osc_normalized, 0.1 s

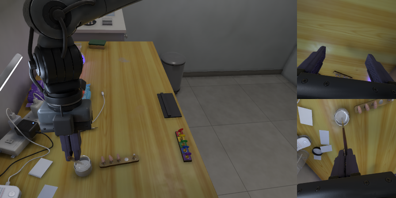R 610 -88 150, 0 25 -97, -100 0 0, 7. L 434 167 116, 12 0 -99, 0 100 0, 94. Base. Camera 512 207 540, -16 -76 -63, -99 16 7

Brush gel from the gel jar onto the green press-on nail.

[-0.030, 0.011, 0.033, -0.031, 0.000, -0.071, 0.87, 0.000, 0.000, 0.000, 0.000, 0.000, 0.000, -1.00, 0.000, 0.000, 0.000]
